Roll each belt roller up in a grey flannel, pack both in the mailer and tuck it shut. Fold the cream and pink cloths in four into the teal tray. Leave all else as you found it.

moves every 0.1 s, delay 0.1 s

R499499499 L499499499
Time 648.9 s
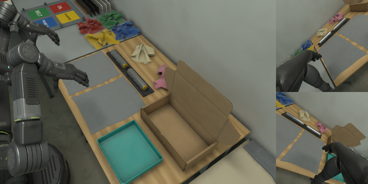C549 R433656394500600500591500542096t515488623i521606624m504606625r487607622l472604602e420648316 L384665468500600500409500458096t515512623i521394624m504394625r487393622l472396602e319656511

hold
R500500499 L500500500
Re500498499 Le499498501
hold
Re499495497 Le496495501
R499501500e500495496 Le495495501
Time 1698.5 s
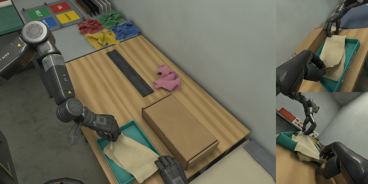C549 R522703329470571564470429564034t514523624i521572626m504572626r487572622l473574609e480686247 L473694355510599501401510495000t516458623i520443626m505445625r488450622l473449609e408616418

R495499507m500499500
R495499507
R496499507
R496499507e501498501
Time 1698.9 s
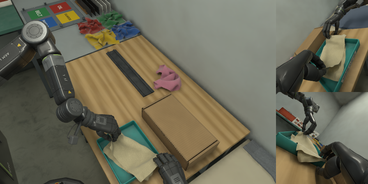C549 R520704332470571564470429564034t515523624i521572626m504571625r487572622l473574609e480686248 L473694355510599501401510495000t516458623i520443626m505445625r488450622l473449609e408616418

R496498506
R496497503
R497495501
R497494499
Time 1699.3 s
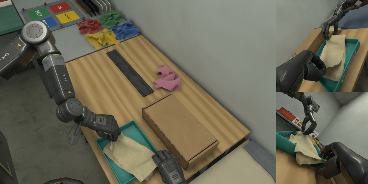C549 R519703334470571564470429564034t515523624i521572626m504571625r487572622l473574609e480686248 L473694355510599501401510495000t516458623i520443626m505445625r488450622l473449609e408616418

R497495499
R498497499
hold
hold
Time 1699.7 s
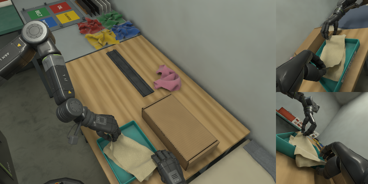C549 R519702333470571564470429564034t515523624i521572626m504571625r487572622l473574609e480686247 L473694355510599501401510495000t516458623i520443626m505445625r488450622l473449609e408616418

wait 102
R496500500
R495501500
R494502500
R494502500
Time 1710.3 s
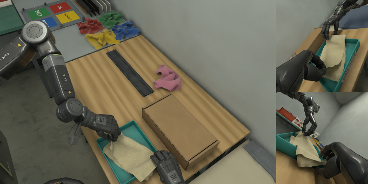C549 R517703333470571564470429564034t515523624i521572626m504571625r487572622l473574609e479686246 L473694355510599501401510495000t516458623i520443626m505445625r488450622l473449609e408616418

R494501499
R494500498
R494499497
R494499496
